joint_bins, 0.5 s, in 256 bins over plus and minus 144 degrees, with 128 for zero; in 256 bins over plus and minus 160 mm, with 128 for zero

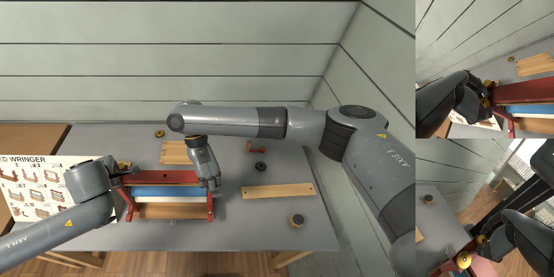R joints 71 26 -78 90 105 -102 -123, 424 -6 289, 0 0 -100, -93 -36 0, 22, tips 17 29 123, 25 67 124, 6 67 124, -13 40 66. L joints -6 69 -37 137 6 -79 92, 424 285 287, 1 0 -100, -87 -49 -1, 24, tips 16 -27 123, 25 -67 124, 6 -69 125, -13 -40 67. Torso joints 861. Base. Head 0 50. Camera 128 1 850, 64 0 -77, 0 -100 0

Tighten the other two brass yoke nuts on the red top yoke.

128 128 128 128 128 128 128 5 129 141 123 127 122 126 128 121 125 128 128 126 128 128 128 128 128 128 128 0 129 111 123 127 138 126 128 139 125 128 128 125 128 128 128 128 128 128
